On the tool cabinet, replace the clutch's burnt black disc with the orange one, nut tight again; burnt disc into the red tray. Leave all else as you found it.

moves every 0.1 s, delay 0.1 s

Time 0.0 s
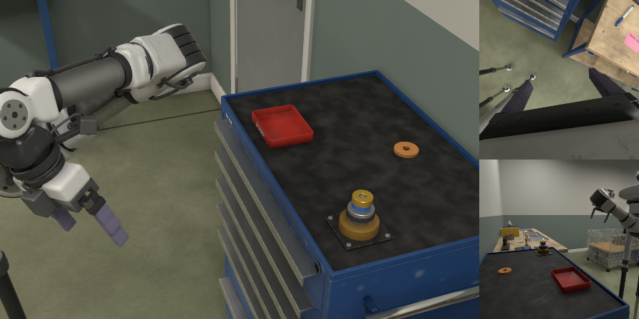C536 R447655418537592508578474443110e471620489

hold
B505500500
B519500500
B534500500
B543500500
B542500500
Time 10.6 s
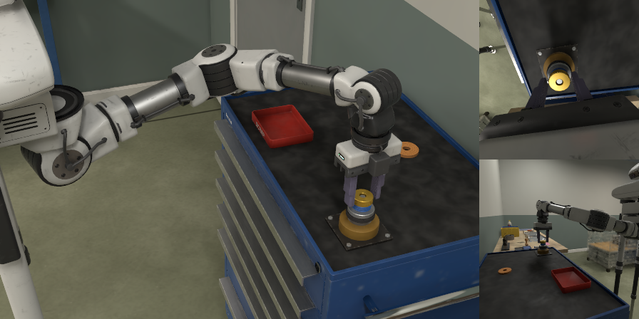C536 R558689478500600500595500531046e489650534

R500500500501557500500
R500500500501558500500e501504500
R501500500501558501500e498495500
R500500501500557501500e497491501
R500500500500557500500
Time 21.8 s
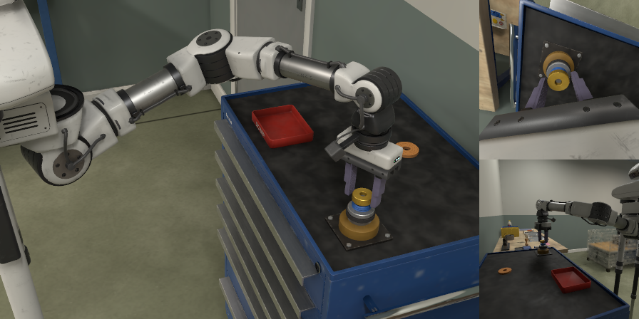C536 R558688478500600500433500574046e487642534

R500500500501557501500
R500500500501558501500e502507500
R500500499500558501500
R500500499500557500500e502506500
R500500500500557500500
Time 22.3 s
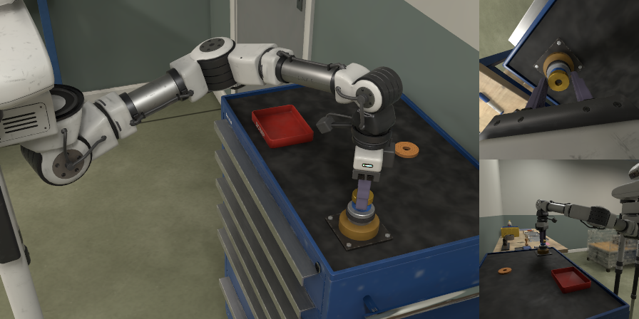C536 R557688478500600500531500595046e489647534

R500499500501557500500e501505500
R500500500501557500500
R500500500500558500500e502505500
R500500500500558501500
R500500500501557500500e502504499
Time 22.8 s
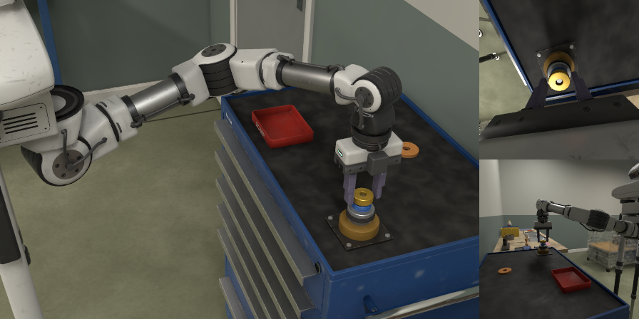C536 R557688478500600500598500521046e489650534

R500501500501557500500
R500500500500557500500e500499500
R500500500500557501500e498491500
R500500501501557500500e499493500
R500500500501558500500e500500500
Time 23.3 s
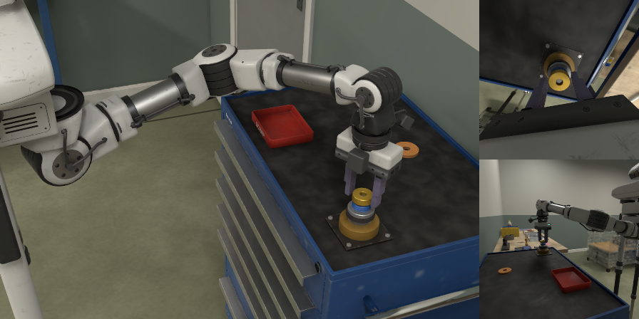C536 R557688478500600500567500426046e489650534

R500500500500558501500
R500500500500557501500e502505499
R500500500500554500481
R500500500500537500500
R500500500500518500500
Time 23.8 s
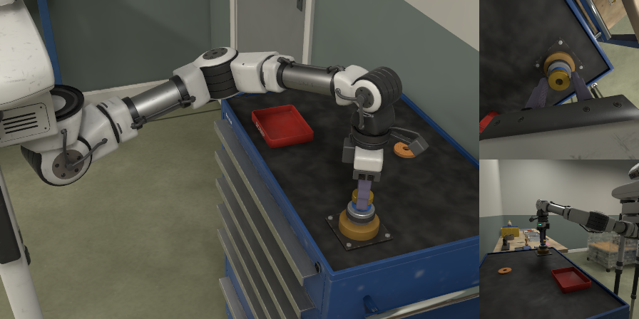C536 R557688478500600500474500404045e490652534

R500500500500506500500
hold
hold
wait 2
R500500500500477500500e499494500
R500500500500453500500
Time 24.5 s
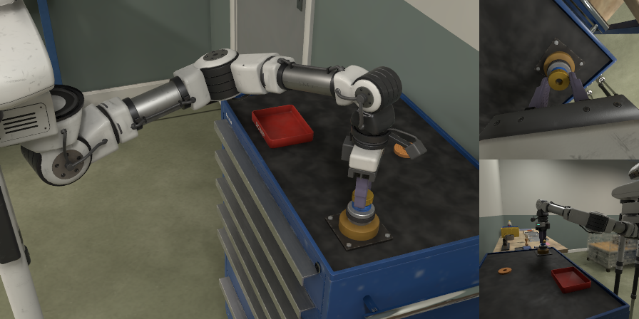C536 R557688478500600500465500406038e490653534

R500500500500443500500e498494500
R500500500500443499500
R500500501500443499500e498494501
R500500501500443499500
R500500501499442499500e498493501
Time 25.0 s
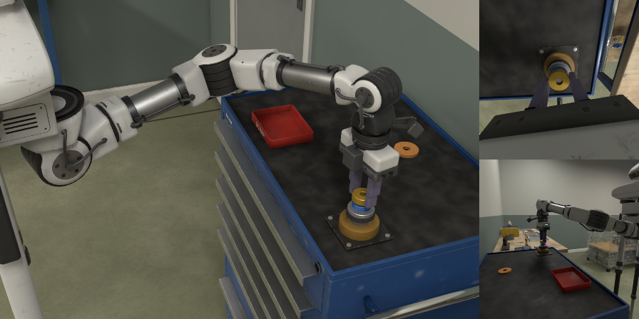C536 R557688478500600500556500417038e489650534

R500500501499442499500
R500500501499442499500e498494501
R500500501500443499500e497492501
R500501501500443499500
R500501501500443499500e497491500
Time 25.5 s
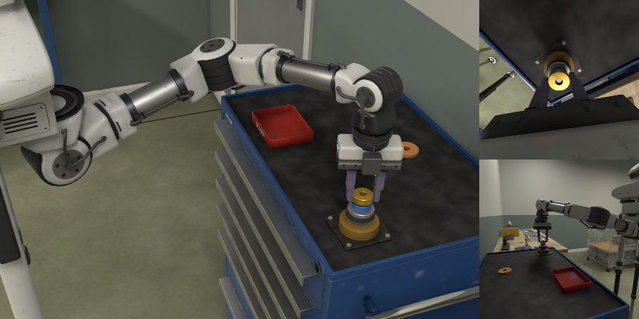C536 R558688478500600500600500507038e489646534

R499501501500442499500
R499501501500442499500e497490500
R499501501500443500500
R499501501500443500500e497490499
R499501501500442500500
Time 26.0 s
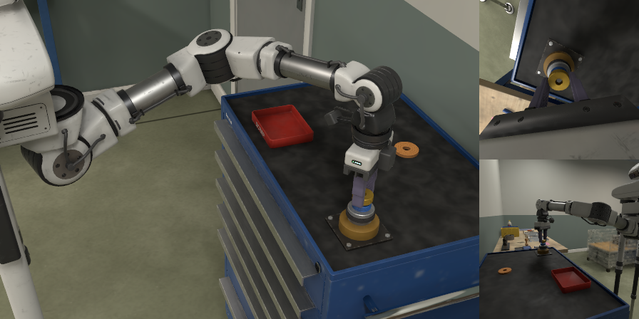C536 R558688478500600499544500590038e487642534

R499501501500442500500e497490498
R499501501500443500500
R499501501500443500500
R499501501500443500500e500500501
R499501501500442500500
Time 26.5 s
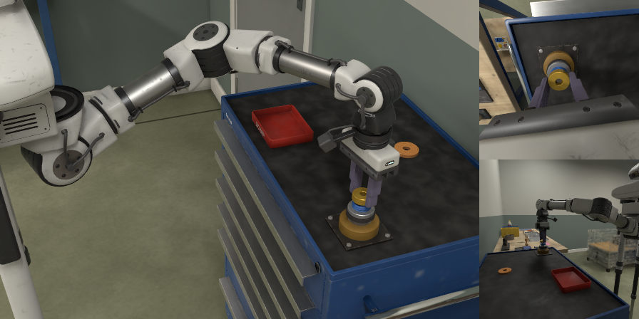C536 R558687478500600500444500583038e486638533

R499501501500442500500
R499501501500443499500e499500501
R499501501500443499500
R499501501500446499510
R499501501500463499508
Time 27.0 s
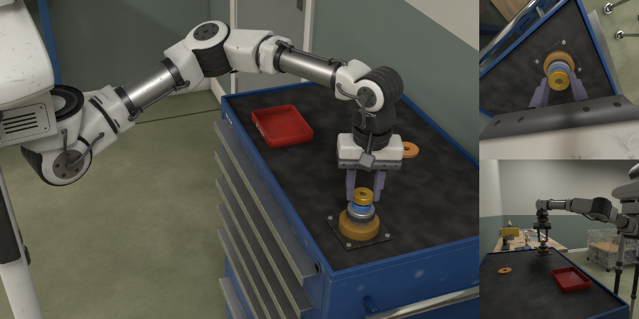C536 R558687478500600500400500493038e486637533

hold
R500501501500517500500
R500500499500543500500e501506502
R500500499500555500500
R500500500500557500500e503509502
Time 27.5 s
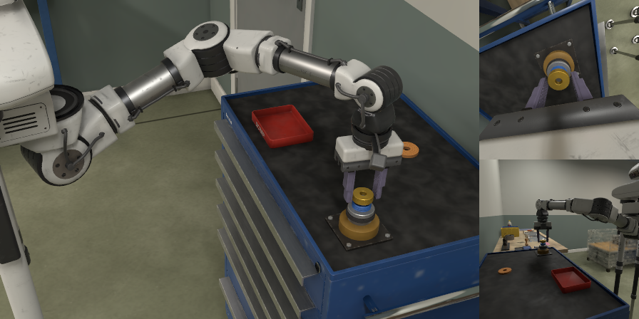C536 R557688478500600500401500490046e486638533

R500500500500557500500
R500500500501558500500e502507501
R500500500501558500500
R501500500501557501500
R500500500500557501500e503508500
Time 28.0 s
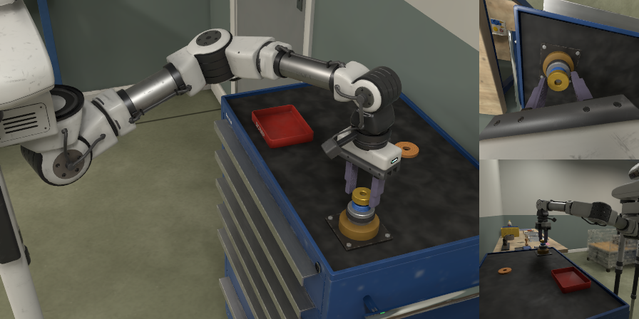C536 R557688478501600500442500581046e487643534

R500500499500557501500
R500499499500557500500e502506500
R500500500501558500500
R500500500501558500500e501504500
R500500500500557501500
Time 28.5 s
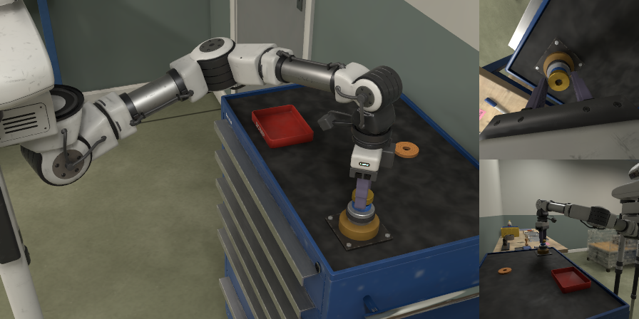C536 R558688478500600500541500591046e489647534

R500500500500557501500e502504499
R500501500500557500500
R500500500501557500500
R500500500501557500500e501505500
R500500500500558500500
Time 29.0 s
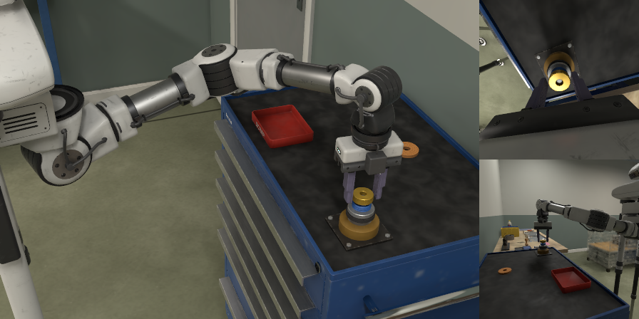C536 R557688478500600500599500511046e490651534

R500500500500558500500e500497500
R500500500501557501500e497490500
R500499500501557500500
R500500500500557500500e500502501
R501501500500557501500
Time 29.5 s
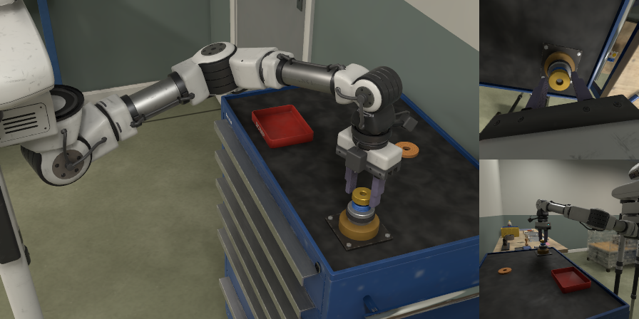C536 R557688478500600500559500419046e489650534

R500500500501557501500e501503499
R500500500500554500481
R500499500500537500500
R500500500500518500500
R500500500500506500500
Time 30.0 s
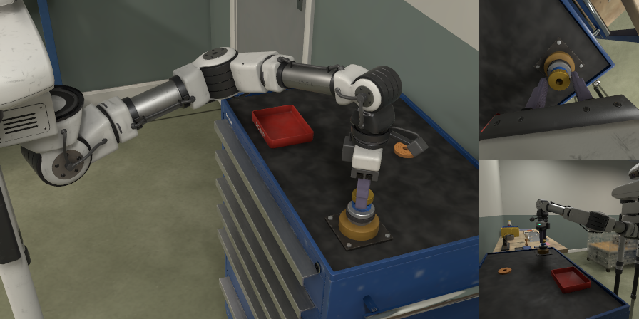C536 R557688478500600500471500404046e490652534

R500500500500502500500
hold
hold
hold
hold
R500500500500477500500e499496500
